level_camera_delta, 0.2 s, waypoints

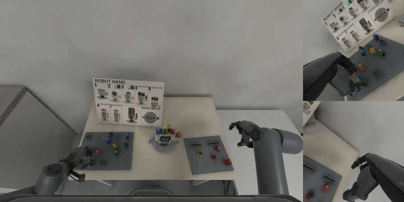R 420 629 265, -1 100 -1, 1 1 100, 46, tips 17 4 124, 27 89 125, 6 44 74, -13 40 66. L -325 715 173, 0 100 -1, 0 -1 -100, 33, tips 17 -22 124, 26 -72 125, 6 -72 125, -13 -40 66. Base. Head 0 53. Camera 801, 0 79 61, 100 0 0

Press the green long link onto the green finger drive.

R500500500500500500501t500499500i500500500m500500500r500500500 L500504500500500500499t500500500i500499500m500500500r500500499 B500500500
